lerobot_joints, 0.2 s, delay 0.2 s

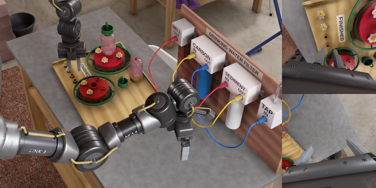R joints 46 -12 -11 61 -2 -108 18, 647 -89 238, 0 0 -100, 0 -100 0, 110. L joints 70 68 -120 99 -43 -14 20, 351 502 89, 0 0 -100, 99 -13 0, 26. Torso joints 901. Camera 354 -1004 1388, 13 70 -70, 98 -18 0
{"right_j1.pos": 45.7, "right_j2.pos": -12.1, "right_j3.pos": -10.6, "right_j4.pos": 61.3, "right_j5.pos": -2.3, "right_j6.pos": -108.3, "right_j7.pos": 18.2, "right_grip.pos": 100, "left_j1.pos": 70.5, "left_j2.pos": 67.8, "left_j3.pos": -119.8, "left_j4.pos": 99.1, "left_j5.pos": -43.2, "left_j6.pos": -14.2, "left_j7.pos": 19.8, "left_grip.pos": 24, "t1.pos": 900.8}

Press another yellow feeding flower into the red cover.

{"right_j1.pos": 45.7, "right_j2.pos": -12.1, "right_j3.pos": -10.5, "right_j4.pos": 61.2, "right_j5.pos": -2.3, "right_j6.pos": -108.2, "right_j7.pos": 18.1, "right_grip.pos": 100, "left_j1.pos": 66.5, "left_j2.pos": 71.9, "left_j3.pos": -120.3, "left_j4.pos": 91.5, "left_j5.pos": -37.4, "left_j6.pos": -8.7, "left_j7.pos": 10.0, "left_grip.pos": 24, "t1.pos": 900.8}
